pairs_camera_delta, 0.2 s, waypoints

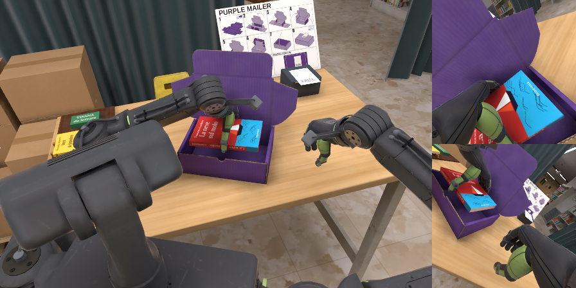R 251 25 797, 3 67 74, -21 -72 66, 35, tips 15 22 124, 21 72 126, 4 71 125, -13 71 122, -28 74 109. L 37 -29 901, 6 76 65, -25 64 -73, 96, tips 17 23 117, 21 -111 120, 5 -107 125, -12 -108 121, -28 -105 102. Base. Camera 1461, -6 -76 -64

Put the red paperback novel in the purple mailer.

R: position x=+0 y=+0 z=+0 rotation rx=+0.0 ry=+0.0 rz=+0.0 grip=-1 thumb thumb_x=+0 thumb_y=-1 thumb_z=+0 middle middle_x=+0 middle_y=+0 middle_z=+0 ring ring_x=+0 ring_y=+0 ring_z=+0 little little_x=+1 little_y=+0 little_z=+0 | L: position x=+2 y=+18 z=+18 rotation rx=+0.0 ry=+0.0 rz=-0.2 thumb thumb_x=-6 thumb_y=-7 thumb_z=+2 index index_x=+0 index_y=+12 index_z=+4 middle middle_x=+1 middle_y=+12 middle_z=+1 ring ring_x=+1 ring_y=+8 ring_z=+2 little little_x=+0 little_y=+4 little_z=+2 | base forward=+0 left=+0 turn_left=+0.0
